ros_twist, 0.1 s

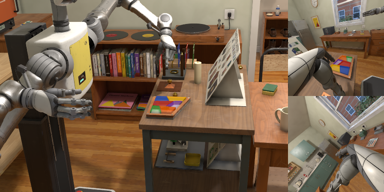R 297 -465 344, 83 55 -10, 55 -84 -3, 104, tips 9 -10 133, 25 112 135, 7 113 135, -11 113 131. L 410 311 170, -27 -35 -90, -65 76 -9, 70, tips 9 8 134, 16 -109 135, 7 -47 80, -11 -43 71. Base. Camera 716 -1454 827, -20 88 -42, 98 20 -5

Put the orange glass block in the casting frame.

finished: true
